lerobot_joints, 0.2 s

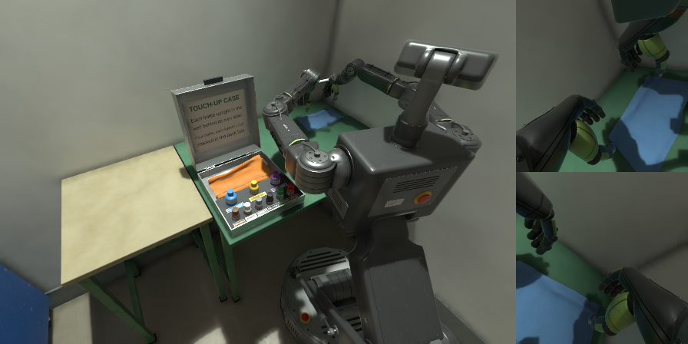R joints 90 21 -81 47 74 -58 12, 724 -172 895, 5 -3 -100, 97 26 4, 48, tips 15 15 124, 21 78 126, 4 79 126, -13 79 122, -27 80 110. L joints 88 7 -77 57 56 -68 47, 668 -15 896, 2 -7 -100, -99 12 -3, 50, tips 15 -15 124, 21 -79 125, 4 -79 125, -13 -80 121, -28 -82 109. Torso joints 296. Base. Camera -394 467 1497, 72 -16 -68, -22 -98 -1
{"right_j1.pos": 90.2, "right_j2.pos": 21.3, "right_j3.pos": -81.5, "right_j4.pos": 47.4, "right_j5.pos": 73.9, "right_j6.pos": -58.1, "right_j7.pos": 12.5, "right_grip.pos": 50, "right_thumb_x.pos": 15.2, "right_thumb_y.pos": 15.1, "right_thumb_z.pos": 124.4, "right_index_x.pos": 21.1, "right_index_y.pos": 78.1, "right_index_z.pos": 125.7, "right_middle_x.pos": 3.9, "right_middle_y.pos": 78.5, "right_middle_z.pos": 125.6, "right_ring_x.pos": -12.8, "right_ring_y.pos": 79.1, "right_ring_z.pos": 121.6, "right_little_x.pos": -27.3, "right_little_y.pos": 80.4, "right_little_z.pos": 109.6, "left_j1.pos": 87.5, "left_j2.pos": 6.5, "left_j3.pos": -77.3, "left_j4.pos": 57.4, "left_j5.pos": 56.5, "left_j6.pos": -68.4, "left_j7.pos": 46.9, "left_grip.pos": 52, "left_thumb_x.pos": 14.6, "left_thumb_y.pos": -14.6, "left_thumb_z.pos": 124.0, "left_index_x.pos": 21.0, "left_index_y.pos": -79.3, "left_index_z.pos": 125.3, "left_middle_x.pos": 3.9, "left_middle_y.pos": -79.5, "left_middle_z.pos": 125.3, "left_ring_x.pos": -12.7, "left_ring_y.pos": -79.9, "left_ring_z.pos": 121.4, "left_little_x.pos": -28.0, "left_little_y.pos": -81.9, "left_little_z.pos": 109.3, "t1.pos": 296.0, "forward.pos": 0.0, "left.pos": 0.0, "turn_left.pos": 0.0}

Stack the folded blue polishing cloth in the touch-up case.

{"right_j1.pos": 89.4, "right_j2.pos": 20.0, "right_j3.pos": -81.1, "right_j4.pos": 44.2, "right_j5.pos": 74.4, "right_j6.pos": -57.4, "right_j7.pos": 10.2, "right_grip.pos": 51, "right_thumb_x.pos": 15.1, "right_thumb_y.pos": 14.5, "right_thumb_z.pos": 124.4, "right_index_x.pos": 21.1, "right_index_y.pos": 78.7, "right_index_z.pos": 125.7, "right_middle_x.pos": 3.9, "right_middle_y.pos": 78.6, "right_middle_z.pos": 125.6, "right_ring_x.pos": -12.7, "right_ring_y.pos": 78.6, "right_ring_z.pos": 121.7, "right_little_x.pos": -27.3, "right_little_y.pos": 81.0, "right_little_z.pos": 109.6, "left_j1.pos": 86.9, "left_j2.pos": 5.0, "left_j3.pos": -77.5, "left_j4.pos": 54.6, "left_j5.pos": 56.3, "left_j6.pos": -67.2, "left_j7.pos": 46.0, "left_grip.pos": 54, "left_thumb_x.pos": 14.6, "left_thumb_y.pos": -12.6, "left_thumb_z.pos": 124.0, "left_index_x.pos": 21.0, "left_index_y.pos": -81.3, "left_index_z.pos": 125.3, "left_middle_x.pos": 3.8, "left_middle_y.pos": -81.0, "left_middle_z.pos": 125.3, "left_ring_x.pos": -12.7, "left_ring_y.pos": -81.9, "left_ring_z.pos": 121.4, "left_little_x.pos": -27.0, "left_little_y.pos": -83.9, "left_little_z.pos": 109.3, "t1.pos": 295.9, "forward.pos": -0.3, "left.pos": 0.2, "turn_left.pos": 0.0}
